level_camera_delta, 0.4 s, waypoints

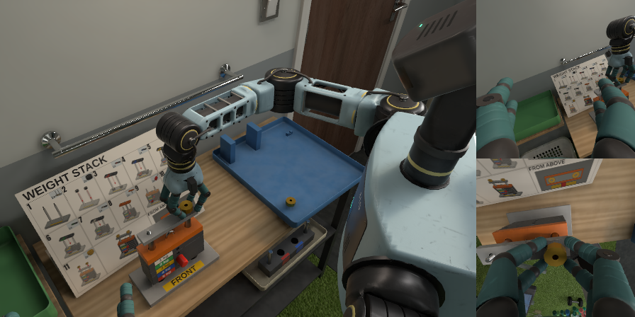R -105 654 568, 0 100 0, 83 0 56, 23, tips 18 -20 131, 19 19 131, -19 20 131, -19 -20 131. L -195 455 208, -51 7 86, 83 32 47, 112, tips 19 66 131, 19 -66 131, -19 -66 131, -19 66 131. Base. Camera 871, 2 66 75, 100 -3 0

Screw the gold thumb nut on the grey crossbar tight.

R500500500499382500501i500500500m500500500r500500500 L500500500500500500500 B500500500
